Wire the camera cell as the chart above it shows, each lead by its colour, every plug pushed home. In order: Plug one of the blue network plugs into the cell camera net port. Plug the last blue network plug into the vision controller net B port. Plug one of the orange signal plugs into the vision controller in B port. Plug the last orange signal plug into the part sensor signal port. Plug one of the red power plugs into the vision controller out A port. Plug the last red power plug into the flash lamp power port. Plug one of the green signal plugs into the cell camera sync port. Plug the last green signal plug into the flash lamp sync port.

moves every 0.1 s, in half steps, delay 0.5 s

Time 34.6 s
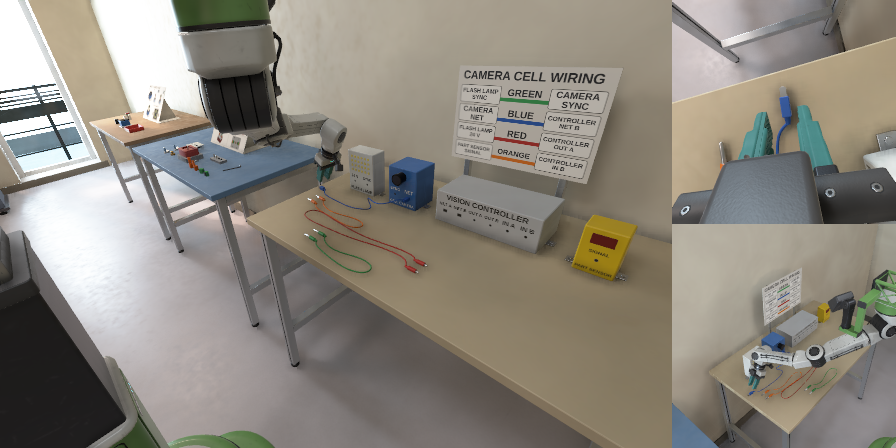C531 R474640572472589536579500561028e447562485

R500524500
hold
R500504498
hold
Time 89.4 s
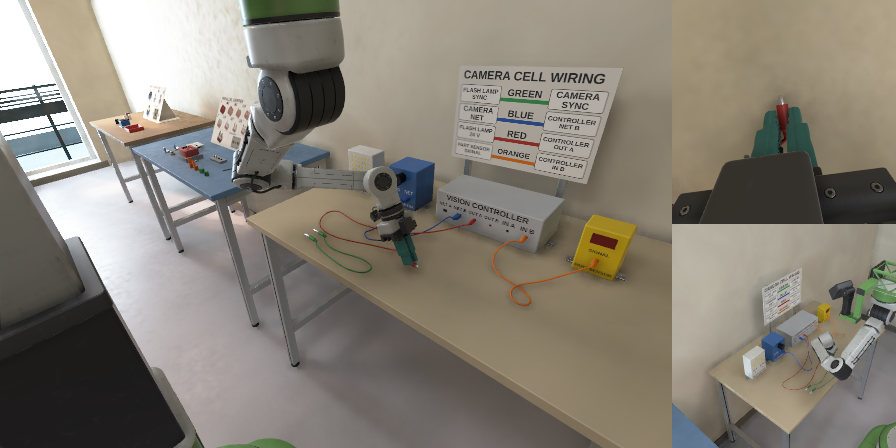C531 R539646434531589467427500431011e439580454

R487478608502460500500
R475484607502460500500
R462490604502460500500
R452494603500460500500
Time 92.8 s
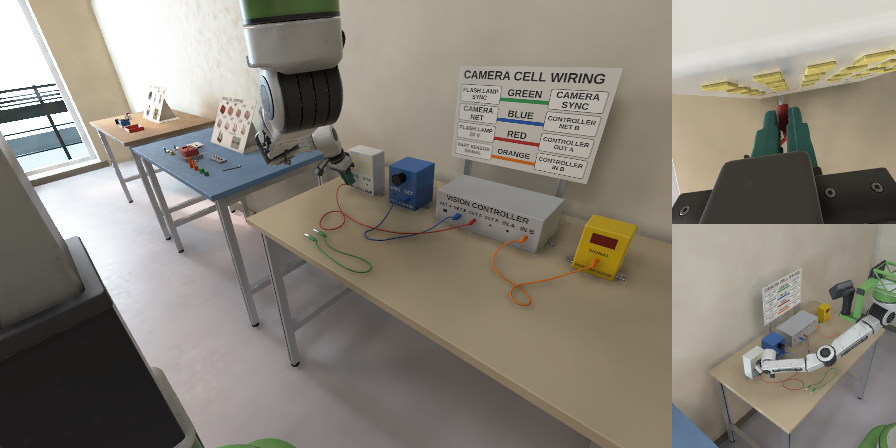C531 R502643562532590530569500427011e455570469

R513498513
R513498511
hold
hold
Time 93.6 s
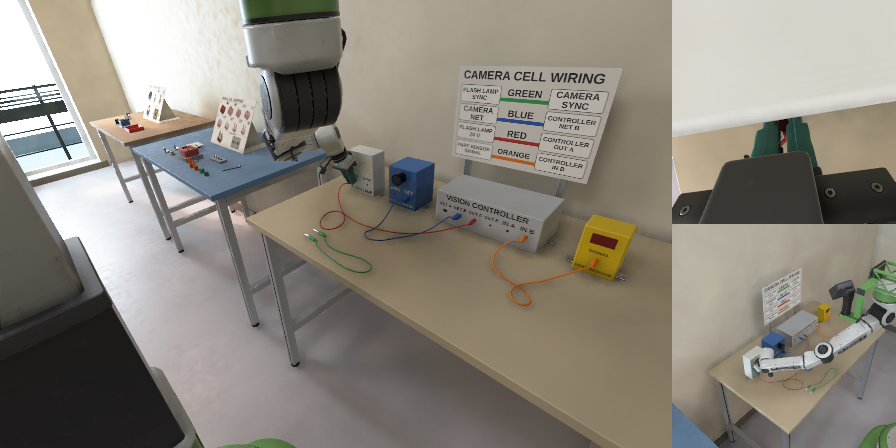C531 R504643564531590529569500428011e460569472

hold
R500498498500500500514
R500498498500500500511
hold
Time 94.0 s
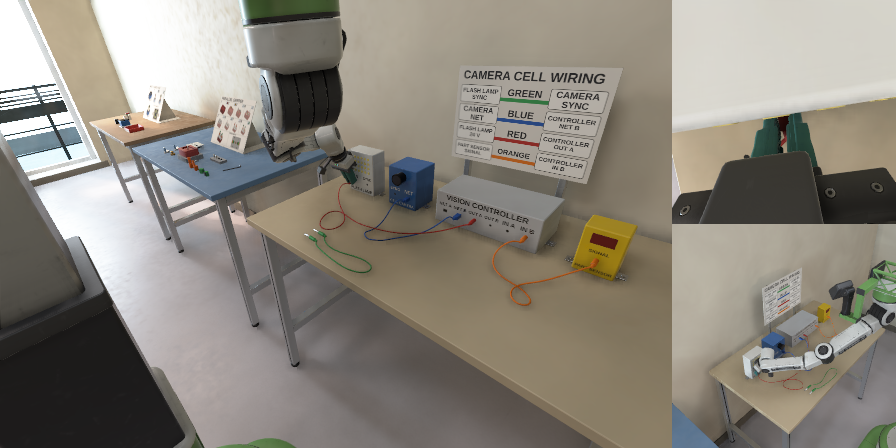C531 R504643564532590531569500428011e459569471

R500498498
hold
hold
hold
hold
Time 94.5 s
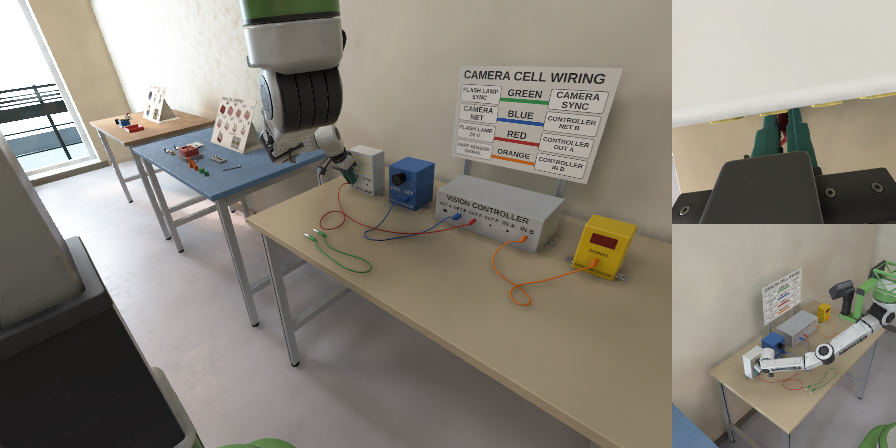C531 R504643564532590531569501428011e458570471

R487472487500500500506e463486494
R473446471
R461436452500490498500
R465448435500480498500
R473466430504470498500
R481486430504464496500e428502445
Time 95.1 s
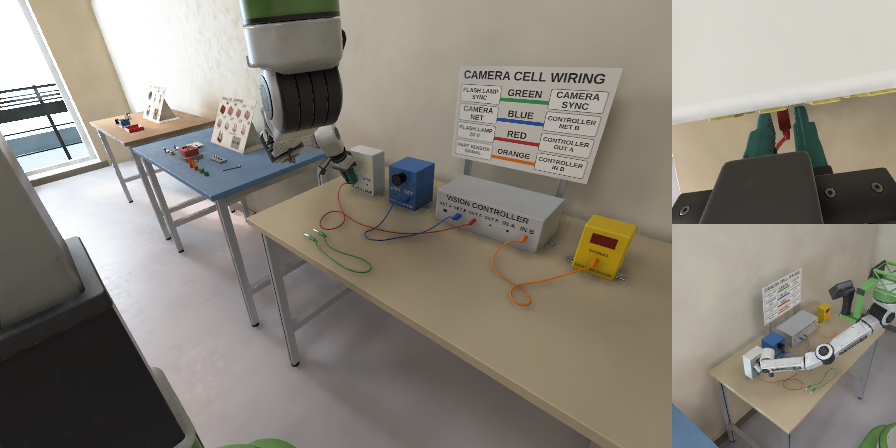C531 R504643564532590531569500428022e458570471

R487498429504460496500
R485498431504460498500
R485498429504460498500
R485498431504460498500
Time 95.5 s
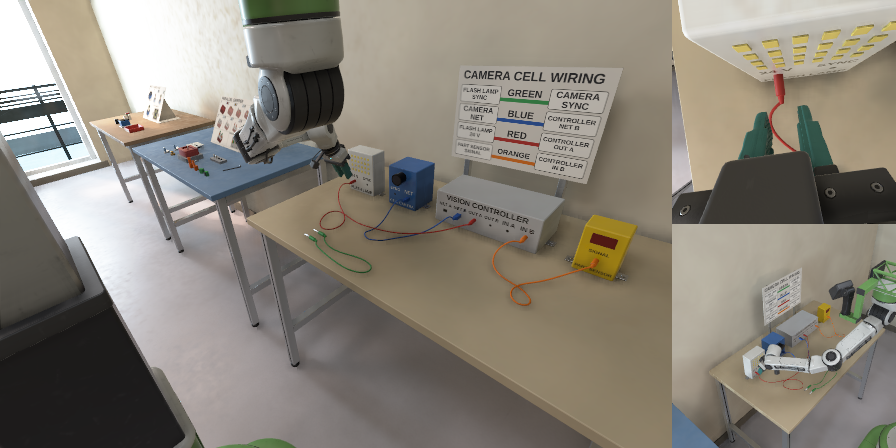C531 R497632555530589534574500433028e440567464

R485500431504460498500
R485500431504460500500
R483500429504460500500e485530455
R483500429504460500500e492530457
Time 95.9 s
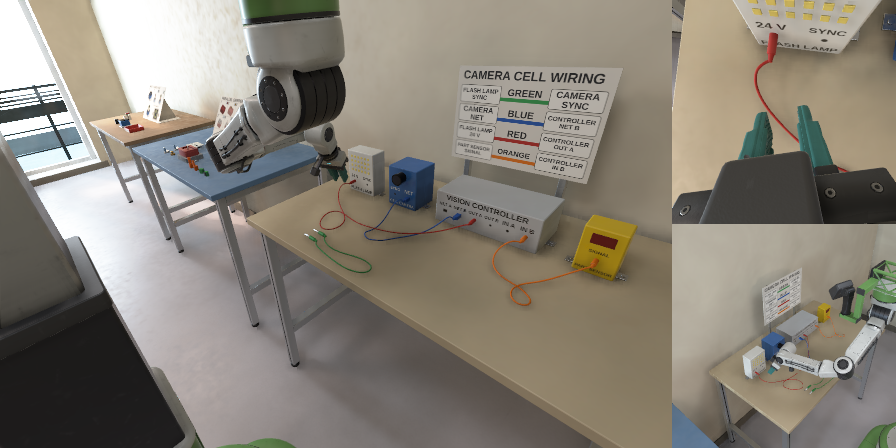C531 R493630541521587544590501456028e427568453

R483504429504460500500e497536456
R483506429504460502500e504538457
R482512427504460502500e508540459
R482514427504460502500
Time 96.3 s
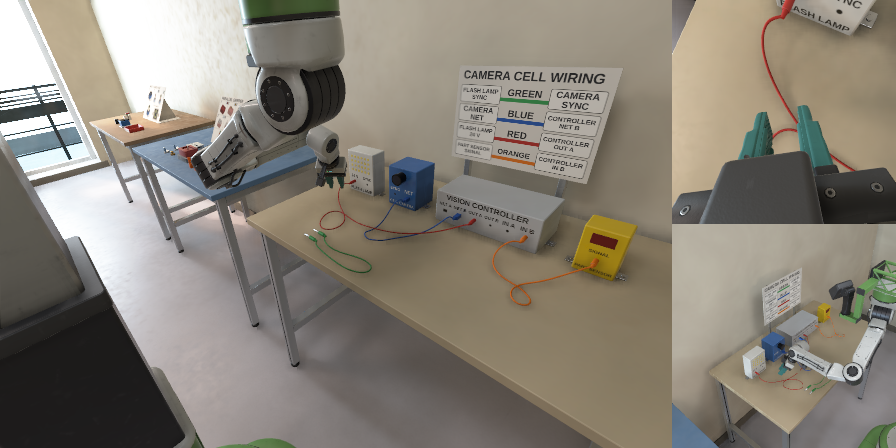C531 R489630527509585551599500483028e421574442

R482520427504460504500
R482524427504460504500
R484530425504458504500
R482530427504460504500
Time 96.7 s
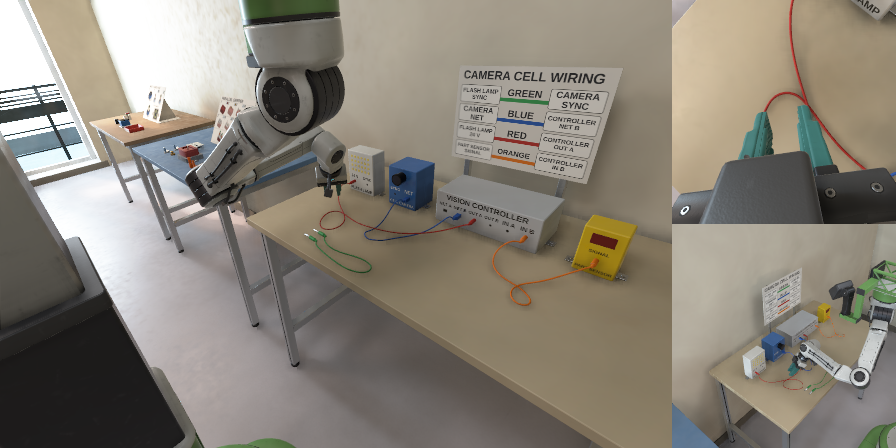C531 R485630512494583555599499512028e420581433

R485526437502466504500
R489520451500474504500
R495512472500484502500
hold
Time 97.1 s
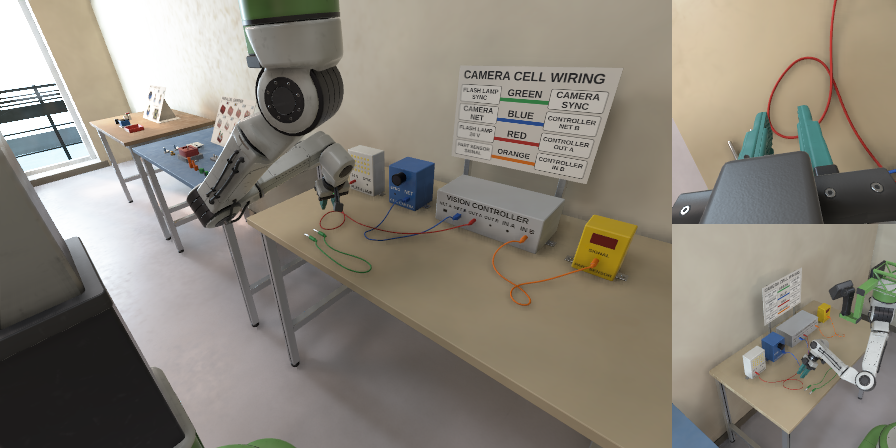C531 R481634497477581554592499540028e422590423

R500500498
hold
hold
R493518507500498500500
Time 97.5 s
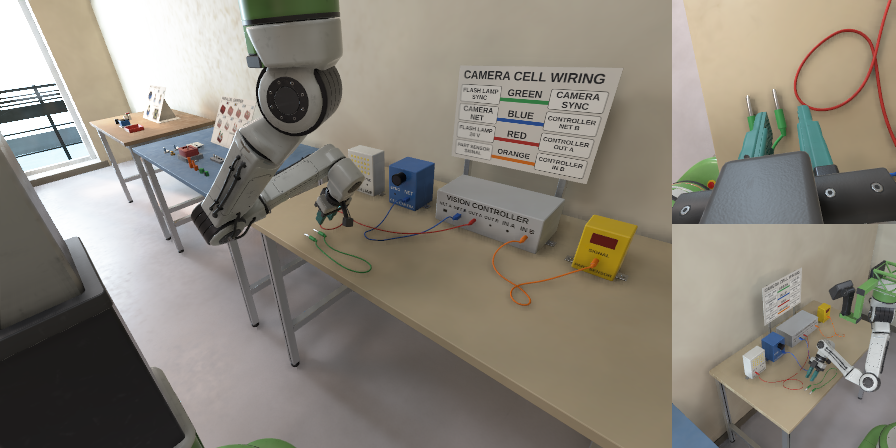C531 R478639484463579549579500561028e425596416

R485536512498496500500
R485546512498496500500
R491546507500498500500
R496538502
R500526500
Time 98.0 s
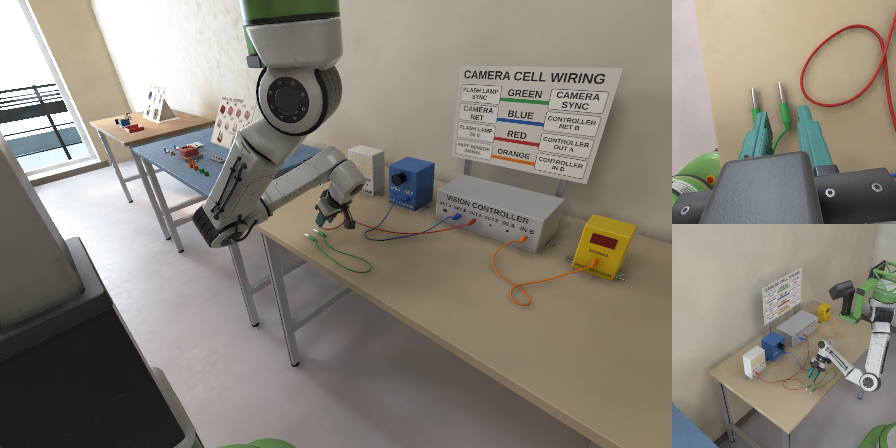C531 R478640483461579548578500563028e426597415

R502512500500500500500
hold
hold
R500500500500500500472
